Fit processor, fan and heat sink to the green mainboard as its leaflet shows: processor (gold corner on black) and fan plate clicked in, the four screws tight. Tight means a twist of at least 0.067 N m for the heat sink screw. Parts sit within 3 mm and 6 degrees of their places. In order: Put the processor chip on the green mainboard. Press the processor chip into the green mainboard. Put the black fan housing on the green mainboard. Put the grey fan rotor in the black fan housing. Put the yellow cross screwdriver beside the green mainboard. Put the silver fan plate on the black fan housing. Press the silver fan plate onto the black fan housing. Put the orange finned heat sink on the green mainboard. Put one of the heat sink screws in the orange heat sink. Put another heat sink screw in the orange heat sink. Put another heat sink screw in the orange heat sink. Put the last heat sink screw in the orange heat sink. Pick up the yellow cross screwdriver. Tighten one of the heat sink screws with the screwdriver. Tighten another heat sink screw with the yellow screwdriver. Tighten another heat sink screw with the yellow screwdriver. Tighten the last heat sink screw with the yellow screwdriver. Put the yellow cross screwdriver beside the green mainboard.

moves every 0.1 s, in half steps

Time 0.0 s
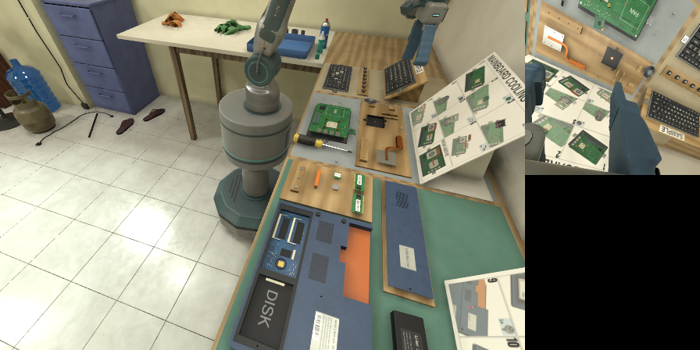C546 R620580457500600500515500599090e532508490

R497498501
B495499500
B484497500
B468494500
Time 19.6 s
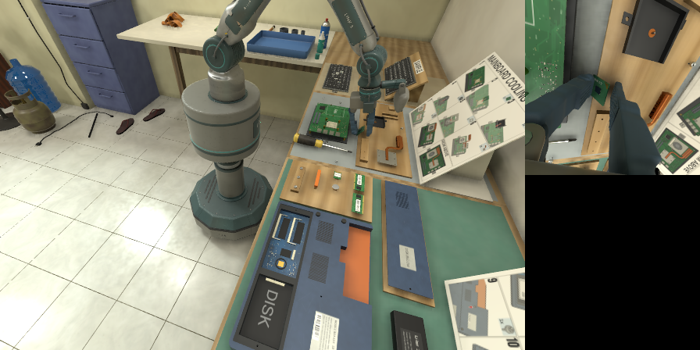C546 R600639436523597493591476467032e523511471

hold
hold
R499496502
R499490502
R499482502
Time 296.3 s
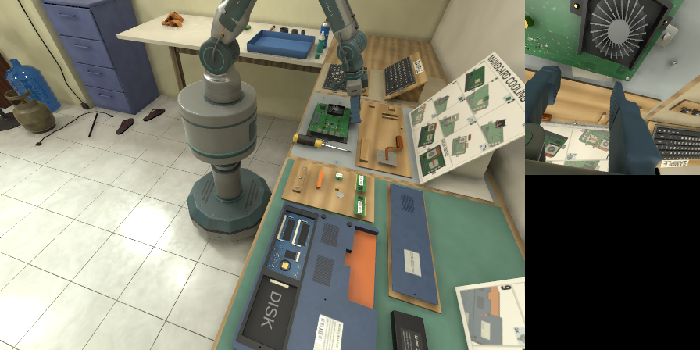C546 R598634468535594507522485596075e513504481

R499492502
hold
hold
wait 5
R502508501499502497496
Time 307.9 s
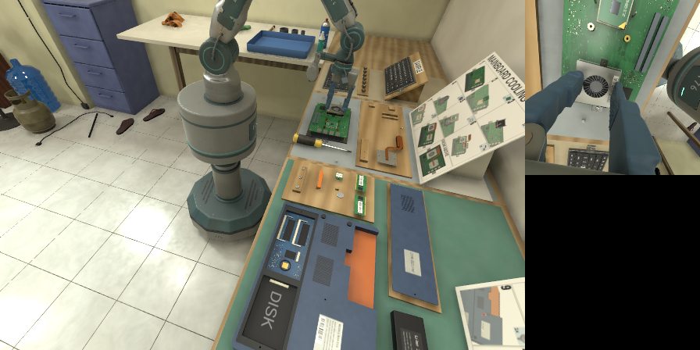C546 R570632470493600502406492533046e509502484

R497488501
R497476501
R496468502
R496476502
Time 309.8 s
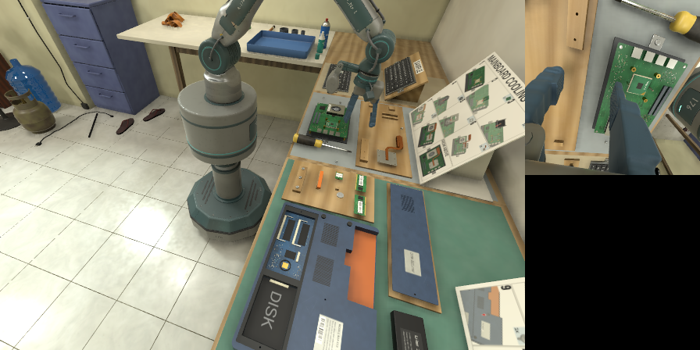C546 R582629439491599505406490533071e518510469

R542508392
R542508392499500502500
R540508396
R536508405
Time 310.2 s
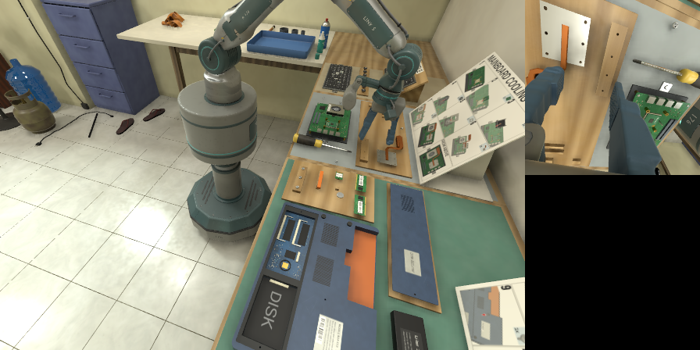C546 R591632417490599505406489532071e526522457

R530504420
R524502442
R518502459
R508500479
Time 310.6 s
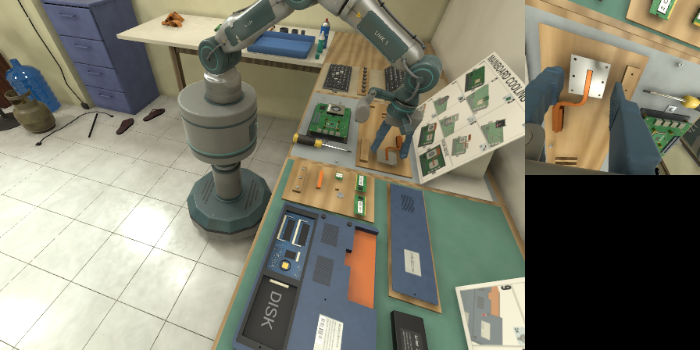C546 R596633404490599505406489532071e530531450

hold
hold
hold
hold
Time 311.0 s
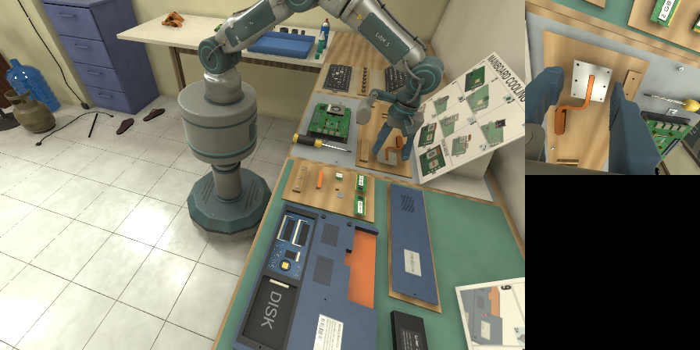C546 R597633403490599504406489532071e530532449

hold
hold
R500496504
hold
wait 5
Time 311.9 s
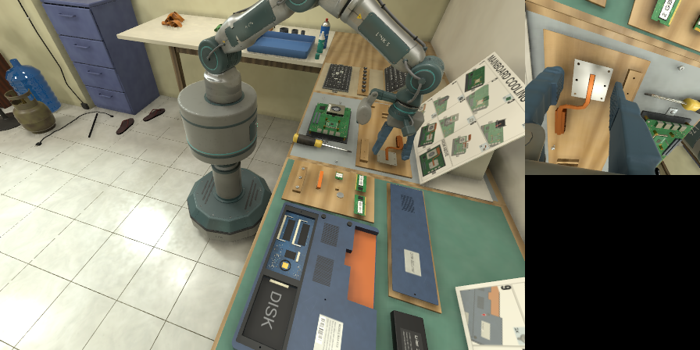C546 R597633403490599504406489532071e530532450

R501506503500498500494
R505516503
R505520503
R503516502
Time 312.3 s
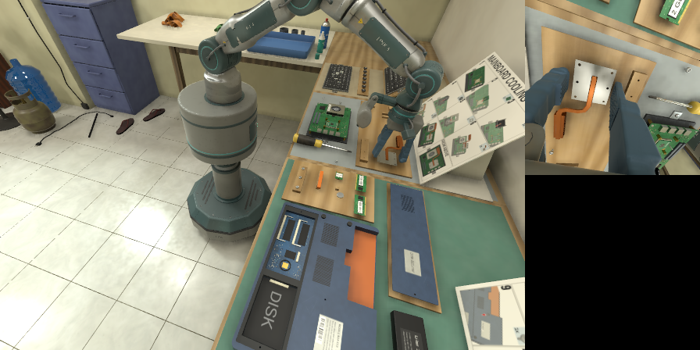C546 R598636403490599504406489531065e532533449

R501508503
R501504503
R499500502
hold
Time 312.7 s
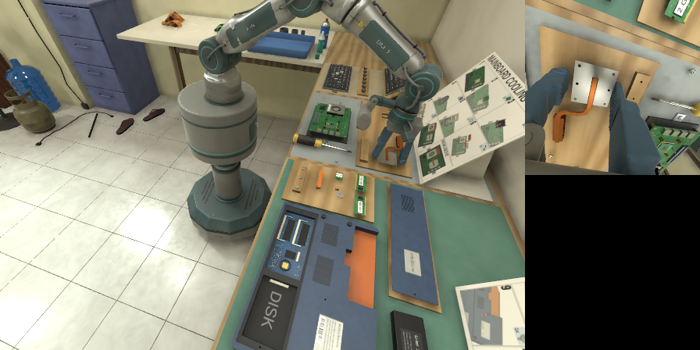C546 R598638403490599504406489531065e532534449

hold
hold
R499498502
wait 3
R498496503501500498489
hold
hold
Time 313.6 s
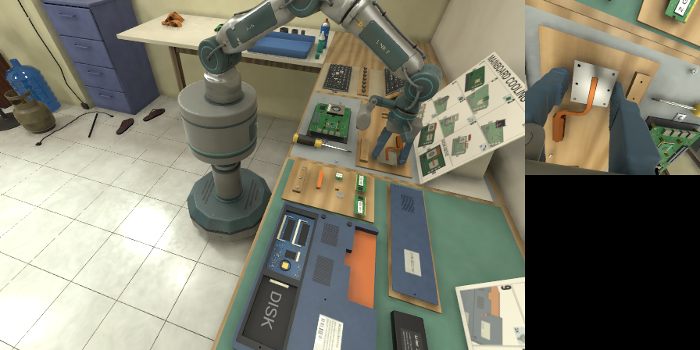C546 R598638403491599505406490531064e532534449

R499498502
hold
hold
R499498502499500502493
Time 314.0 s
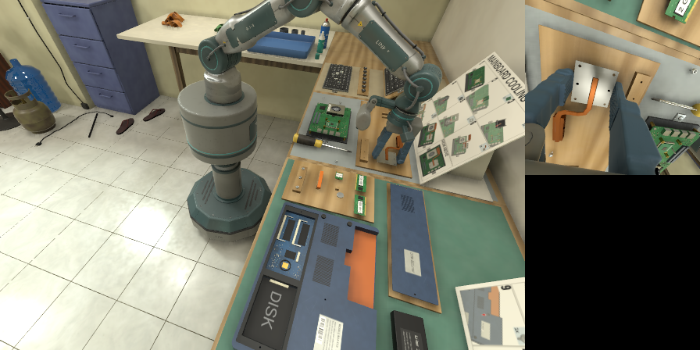C546 R598638403491599505406490531059e532534449

hold
hold
hold
R498488503500502500504
R498476503
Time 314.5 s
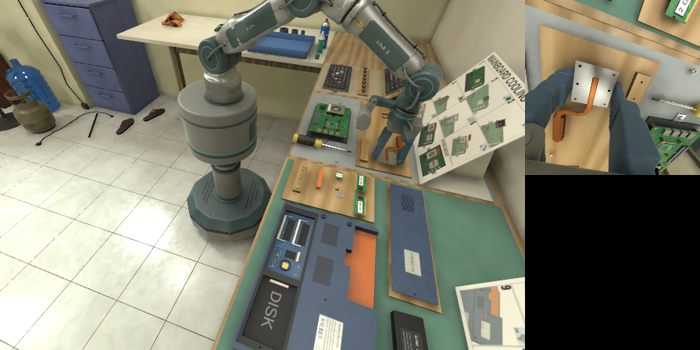C546 R598637403491599505406489532059e532534449

R499464502498500499500
R497462501
R497474501
hold
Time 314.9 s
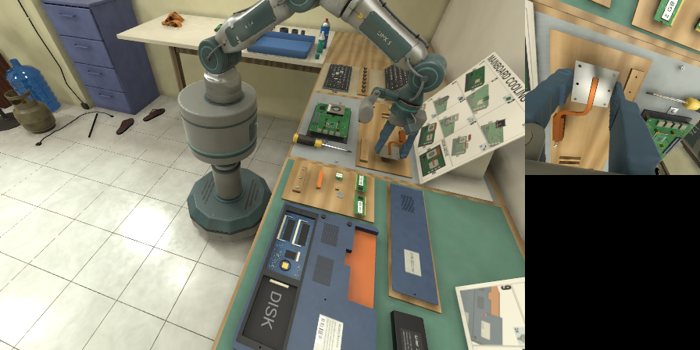C546 R598631403491599504406490532059e531532450

R499496502
hold
hold
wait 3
R484480518
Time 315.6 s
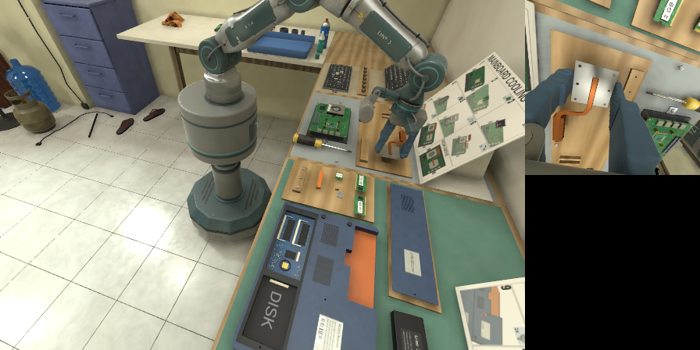C546 R598631403491599504406490532059e531532450

R469464535
R449464558
R435482573
R429494583
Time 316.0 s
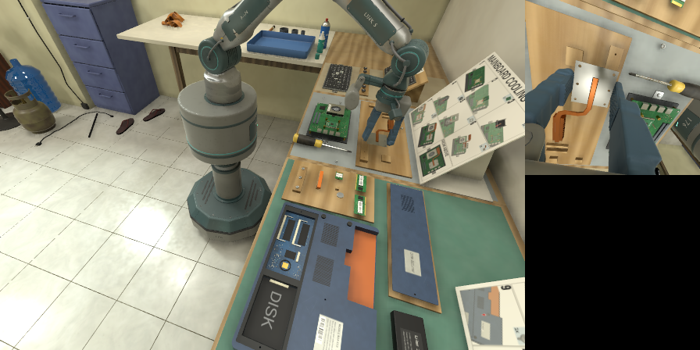C546 R588627415491600504406491532059e523520457

R428494585
R427496582503500499500
R427496582
R427496582
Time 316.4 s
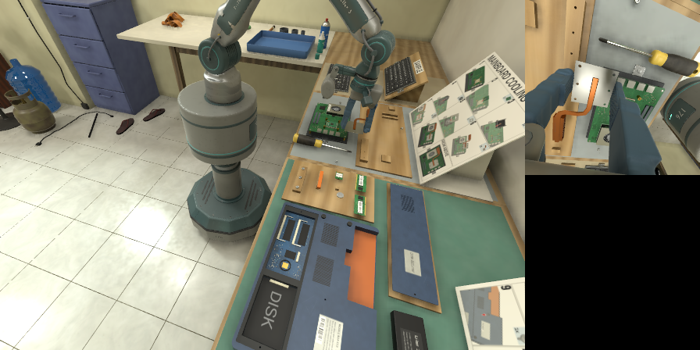C546 R573626431492600504406491532059e513508466

R431496580
R439500570
R449504558
R465512539
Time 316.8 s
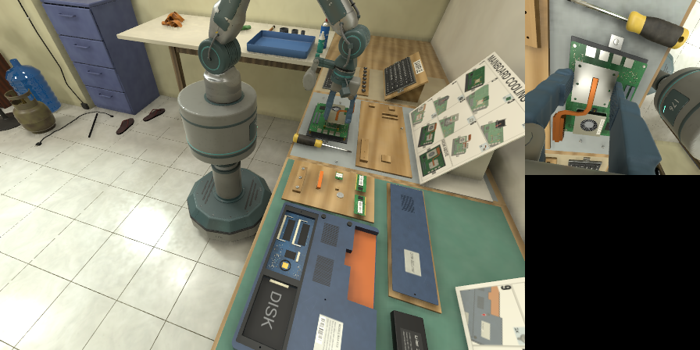C546 R562627444492600504406491532059e504501474

R482516522
R493512508
R498504503501498498500
hold
